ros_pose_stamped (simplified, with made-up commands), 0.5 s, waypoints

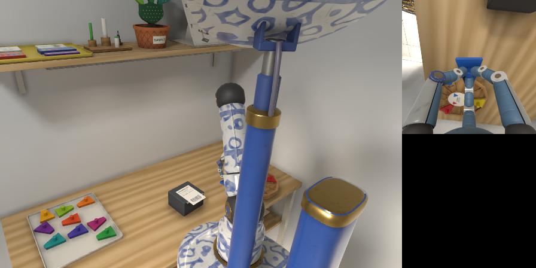R 392 -289 105, -2 4 -100, 94 -33 -3, 8, tips 0 -12 146, 10 6 146, -10 6 146. Base. Camera -323 517 856, 68 -59 -44, -64 -77 5
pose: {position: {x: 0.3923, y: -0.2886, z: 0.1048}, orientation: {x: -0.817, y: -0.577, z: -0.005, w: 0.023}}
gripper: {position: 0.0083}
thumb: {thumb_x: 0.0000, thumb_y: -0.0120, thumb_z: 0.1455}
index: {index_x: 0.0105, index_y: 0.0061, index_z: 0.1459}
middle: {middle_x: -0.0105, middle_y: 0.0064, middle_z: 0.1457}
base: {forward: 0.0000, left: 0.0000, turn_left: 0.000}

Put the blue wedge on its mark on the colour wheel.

pose: {position: {x: 0.3426, y: -0.3948, z: 0.0774}, orientation: {x: -0.717, y: -0.697, z: 0.000, w: 0.020}}
gripper: {position: 0.0000}
thumb: {thumb_x: 0.0000, thumb_y: -0.0016, thumb_z: 0.1398}
index: {index_x: -0.0041, index_y: -0.0023, index_z: 0.1368}
middle: {middle_x: 0.0035, middle_y: -0.0017, middle_z: 0.1368}
base: {forward: 0.0000, left: 0.0001, turn_left: 0.000}
